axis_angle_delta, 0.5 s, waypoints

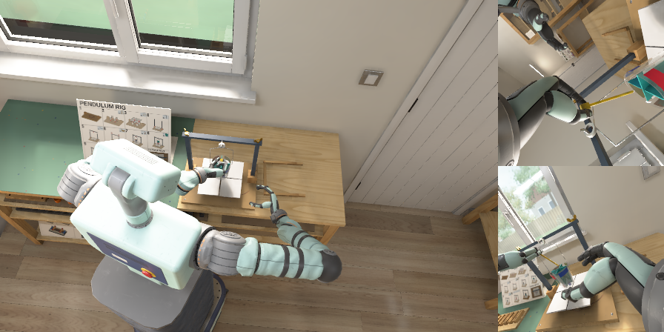R 380 -202 242, -1 97 -26, 99 4 10, 60, tips 13 3 105, 20 76 105, 5 75 105. L 439 -20 292, 97 17 -19, -17 98 5, 2, tips 13 -29 104, 13 -50 105, 5 -37 59. Base. Camera -264 -364 1486, 51 16 -84, 41 -91 7

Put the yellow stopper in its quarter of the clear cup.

right position: 0.0 0.0 0.0; gripper: 6.0; middle: 0.0 0.0 0.0
left position: 3.9 1.6 -2.4; rotation: -0.41 0.86 -0.29 13.5; gripper: 0.0; thumb: 0.1 -0.2 -0.1; index: 0.0 0.3 -0.1; middle: 0.0 0.0 0.0
base: 0.0 0.0 0.0
